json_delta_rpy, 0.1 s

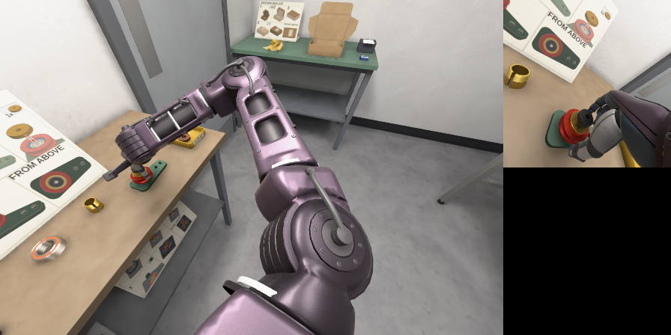R 568 -213 61, 13 -3 -99, 97 -19 13, 37, tips 12 5 105, 12 73 105, 5 36 62, -8 34 56, -18 33 50. Base. Camera 91 -71 477, 34 -58 -74, -86 -51 0

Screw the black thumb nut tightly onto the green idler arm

{"arm": {"position": {"x": -6.0, "y": -1.8, "z": -0.1}, "grip": 0.45}}
